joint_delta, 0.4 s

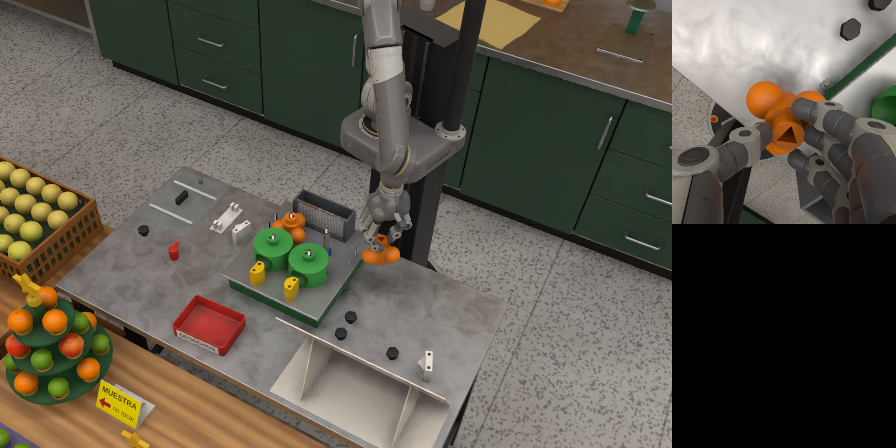R joints -3 14 43 136 -30 40 82, 326 242 188, 2 -1 -100, 85 -52 3, 29, tips 0 -23 175, 30 15 176, 0 29 179, -30 16 176. Torso joints 811. Base. Camera 1384 1008 1572, -52 -46 -72, -69 72 4

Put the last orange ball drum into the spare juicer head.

R616377461480599618395485t500510497i500499500m500484496r500499500 B500500500
